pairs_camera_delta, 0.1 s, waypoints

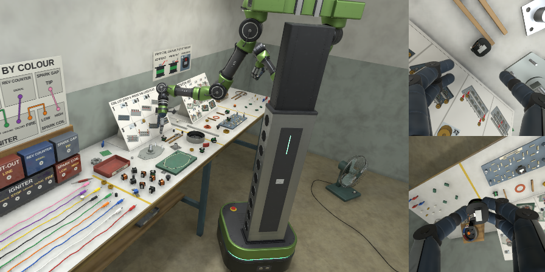R 375 -419 2197, -15 74 66, -79 31 -53, 15, tips 0 -17 144, 12 15 146, -12 15 146. L -271 -49 1910, -16 89 44, 19 46 -87, 66, tips 0 42 146, 12 -41 147, -12 -41 147. Base. Camera 914, 9 -89 -45

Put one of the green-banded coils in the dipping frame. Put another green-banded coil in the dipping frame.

R: position x=+0 y=+0 z=+0 rotation rx=+0.1 ry=+0.3 rz=+0.0 grip=-14 thumb thumb_x=+0 thumb_y=+9 thumb_z=-3 index index_x=+0 index_y=-8 index_z=-3 middle middle_x=+0 middle_y=-8 middle_z=-3 | L: position x=+4 y=-2 z=-3 rotation rx=-4.8 ry=+38.0 rz=+14.8 grip=+1 thumb thumb_x=+0 thumb_y=+0 thumb_z=+0 index index_x=+0 index_y=+0 index_z=+0 middle middle_x=+0 middle_y=-1 middle_z=+0 | base forward=+0 left=+0 turn_left=+0.0
